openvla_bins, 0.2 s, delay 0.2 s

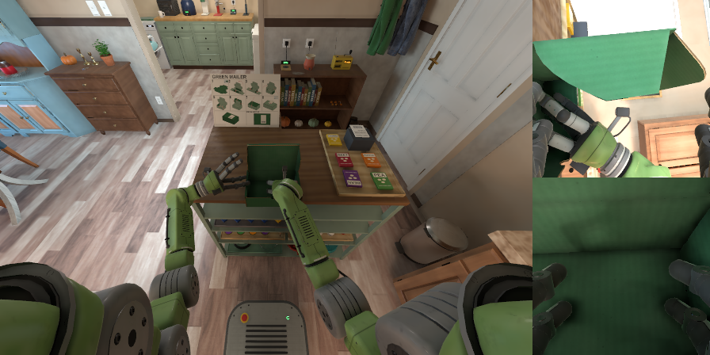R 71 38 813, 2 -5 100, 100 1 -1, 83, tips 18 -52 147, 18 47 147, -18 47 147, -18 -53 147. L -97 -27 707, 89 -42 19, -9 -56 -83, 126, tips 19 77 147, 18 -74 147, -18 -70 149, -18 76 147. Base. Head 0 50. Camera 1577, 0 -64 -77

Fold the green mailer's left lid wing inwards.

128 128 128 128 128 128 183 128 128 128 128 129 128 128 129 128 128 128 128 126 130 134 153 134 159 255 128 128 128 128 129 130 128 126 127 128 128 128 128 128 128 128 128
